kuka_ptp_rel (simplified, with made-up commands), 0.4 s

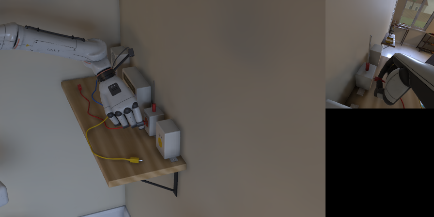R joints 15 12 101 -69 73 107, 603 -305 34, 34 -18 -92, -39 -92 4, 0, tips 24 51 154, 26 79 157, 9 63 89, -14 61 80, -31 59 72. Torso joints 308. Base. Camera -364 -1525 1050, 56 64 -52, 76 -65 1

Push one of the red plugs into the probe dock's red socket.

PTP_REL {A1 -0.55, A2 2.59, A3 -3.27, A4 -0.65, A5 4.06, A6 0.99}
